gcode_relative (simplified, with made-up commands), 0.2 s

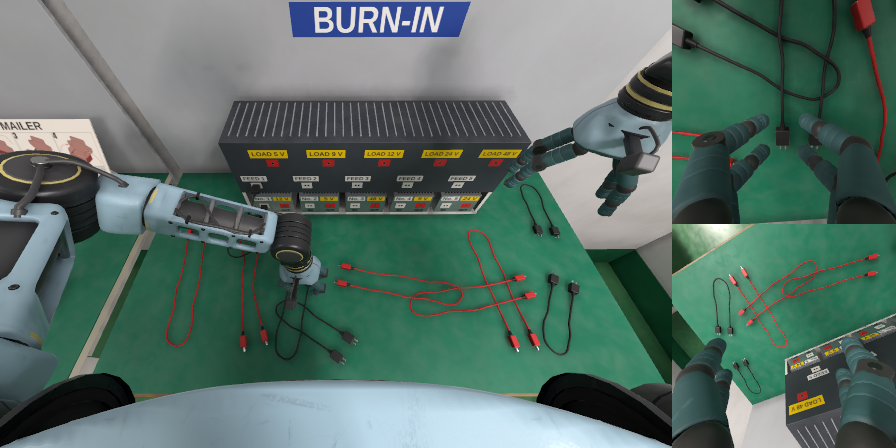R 393 -350 349, 0 0 -100, 42 91 0, 112, tips 19 -66 131, 19 66 131, -19 66 131, -19 -66 131. L 342 74 53, 0 0 -100, 12 99 0, 29, tips 19 22 131, 19 -22 131, -19 -23 131, -19 23 131. Base. Head 0 57. Camera 124 -2 650, 55 0 -84, 0 -100 0

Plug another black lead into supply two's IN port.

T2 G91 G1 X-0.4 Y0.2 Z-0.7 A0.2 B0.1 C0.0 S28.8
